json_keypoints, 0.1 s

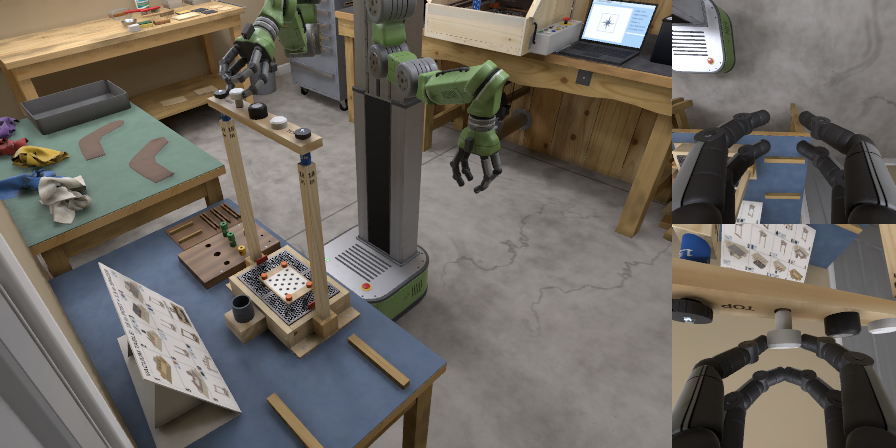R 633 232 1296, 81 29 -51, -33 94 1, 28, tips 18 -22 146, 18 23 146, -18 5 141, -18 -5 141. L 240 632 1031, 0 0 -100, 0 100 0, 30, tips 18 23 147, 18 -23 147, -18 -23 147, -18 23 146. Base. Camera 1130 1175 1663, -51 -62 -60, -75 66 -6
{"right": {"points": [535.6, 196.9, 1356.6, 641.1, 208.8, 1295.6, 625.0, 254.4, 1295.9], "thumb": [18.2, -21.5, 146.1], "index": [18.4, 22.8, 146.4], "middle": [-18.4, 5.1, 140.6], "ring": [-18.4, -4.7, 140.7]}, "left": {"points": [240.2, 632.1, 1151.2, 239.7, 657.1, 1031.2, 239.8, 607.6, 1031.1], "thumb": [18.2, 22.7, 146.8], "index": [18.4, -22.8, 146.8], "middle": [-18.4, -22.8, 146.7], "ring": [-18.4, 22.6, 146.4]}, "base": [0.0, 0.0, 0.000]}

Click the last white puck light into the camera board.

{"right": {"points": [535.1, 197.5, 1353.9, 638.0, 216.5, 1292.9, 626.9, 247.9, 1293.1], "thumb": [18.2, 8.6, 132.1], "index": [17.4, -22.2, 120.4], "middle": [-18.4, -18.0, 126.5], "ring": [-18.4, 19.3, 125.6]}, "left": {"points": [240.4, 632.2, 1151.1, 239.9, 657.0, 1031.2, 239.9, 607.7, 1031.1], "thumb": [18.2, 22.4, 146.6], "index": [18.4, -22.3, 146.7], "ring": [-18.4, 22.7, 146.4]}, "base": [-0.1, 0.0, 0.000]}
